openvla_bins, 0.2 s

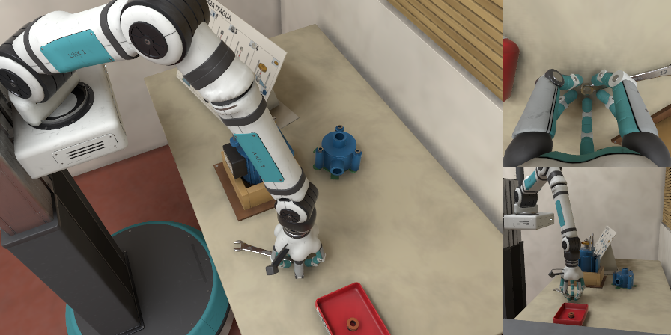R 107 216 1041, 9 61 78, -1 -79 62, 34, tips 0 -25 147, 24 -8 147, 14 20 147, -15 20 147, -24 -8 146. Base. Camera 973, -8 -62 -78

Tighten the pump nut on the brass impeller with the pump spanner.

128 128 128 128 128 128 43 128 132 128 124 130 128 125 125 128 131 125 128 132 130 128 128 128 128
